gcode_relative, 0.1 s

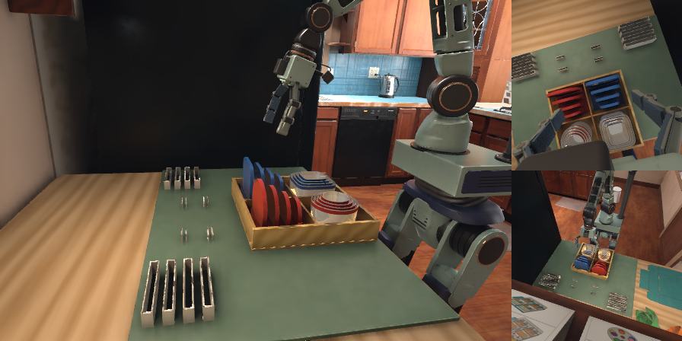R 499 -48 239, 32 -1 -95, 0 -100 1, 138. Base. Camera 718 786 408, -20 -93 -32, -98 19 4

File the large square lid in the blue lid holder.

G91 G1 X-23.9 Y10.9 Z1.7 A-0.1 B3.8 C0.0 S138.0
